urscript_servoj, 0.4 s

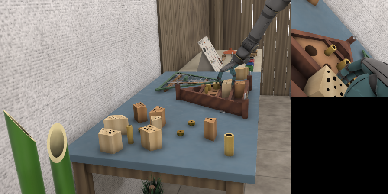R joints 19 25 -14 121 87 24 -110, 456 -170 86, 0 0 -100, 100 1 0, 38, tips 13 13 104, 20 63 105, 5 63 105. Torso joints 583. Base. Camera 291 1367 491, 35 -89 -28, -93 -35 -8
servoj([0.3339, 0.4348, -0.2506, 2.1076, 1.5182, 0.4211, -1.9242])
rq_move(136)
set_thumb([0.013, 0.013, 0.104])
set_index([0.020, 0.063, 0.105])
set_middle([0.005, 0.063, 0.105])
set_torso([0.583])
set_base([0.000, 0.000, 0.0000])

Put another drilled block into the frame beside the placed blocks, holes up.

servoj([0.3490, 0.4716, -0.2351, 2.1041, 1.5978, 0.4200, -2.0074])
rq_move(182)
set_thumb([0.014, 0.035, 0.099])
set_index([0.019, 0.052, 0.103])
set_middle([0.005, 0.053, 0.102])
set_base([0.000, 0.000, 0.0004])
